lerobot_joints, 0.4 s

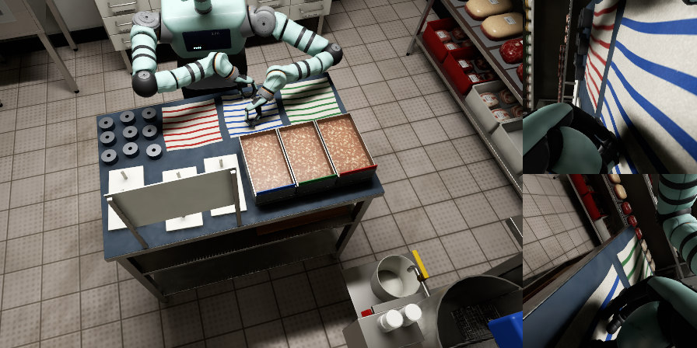R joints 105 26 -82 124 69 -64 49, 323 142 863, 30 7 -95, -13 99 4, 21, tips 12 24 105, 17 61 106, 3 54 106. L joints 44 71 -32 136 74 -58 -4, 473 151 862, 55 1 -83, -14 99 -8, 0, tips 14 -44 97, 17 -47 103, 3 -42 100. Torso joints 148. Base. Camera 1399 67 2075, -50 6 -87, 12 99 0
{"right_j1.pos": 105.1, "right_j2.pos": 25.6, "right_j3.pos": -82.0, "right_j4.pos": 124.3, "right_j5.pos": 68.6, "right_j6.pos": -63.8, "right_j7.pos": 49.0, "right_grip.pos": 26, "right_thumb_x.pos": 12.4, "right_thumb_y.pos": 24.1, "right_thumb_z.pos": 104.5, "right_index_x.pos": 17.5, "right_index_y.pos": 60.6, "right_index_z.pos": 105.5, "right_middle_x.pos": 3.3, "right_middle_y.pos": 54.0, "right_middle_z.pos": 105.6, "left_j1.pos": 44.2, "left_j2.pos": 71.2, "left_j3.pos": -31.5, "left_j4.pos": 135.9, "left_j5.pos": 73.7, "left_j6.pos": -58.3, "left_j7.pos": -4.2, "left_grip.pos": 0, "left_thumb_x.pos": 14.1, "left_thumb_y.pos": -44.3, "left_thumb_z.pos": 96.9, "left_index_x.pos": 17.4, "left_index_y.pos": -47.4, "left_index_z.pos": 102.9, "left_middle_x.pos": 3.4, "left_middle_y.pos": -42.4, "left_middle_z.pos": 100.1, "t1.pos": 147.5, "forward.pos": 0.0, "left.pos": 0.0, "turn_left.pos": 0.0}

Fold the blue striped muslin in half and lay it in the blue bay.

{"right_j1.pos": 105.0, "right_j2.pos": 25.6, "right_j3.pos": -82.0, "right_j4.pos": 124.3, "right_j5.pos": 68.4, "right_j6.pos": -63.7, "right_j7.pos": 48.9, "right_grip.pos": 7, "right_thumb_x.pos": 12.5, "right_thumb_y.pos": 30.6, "right_thumb_z.pos": 104.6, "right_index_x.pos": 17.6, "right_index_y.pos": 51.0, "right_index_z.pos": 105.8, "right_middle_x.pos": 3.3, "right_middle_y.pos": 44.3, "right_middle_z.pos": 105.7, "left_j1.pos": 44.0, "left_j2.pos": 71.3, "left_j3.pos": -31.5, "left_j4.pos": 135.9, "left_j5.pos": 73.7, "left_j6.pos": -58.2, "left_j7.pos": -4.4, "left_grip.pos": 0, "left_thumb_x.pos": 17.9, "left_thumb_y.pos": -64.4, "left_thumb_z.pos": 83.2, "left_index_x.pos": 15.7, "left_index_y.pos": -22.1, "left_index_z.pos": 90.2, "left_middle_x.pos": 4.3, "left_middle_y.pos": -35.5, "left_middle_z.pos": 98.2, "t1.pos": 147.5, "forward.pos": 0.0, "left.pos": 0.1, "turn_left.pos": 0.0}
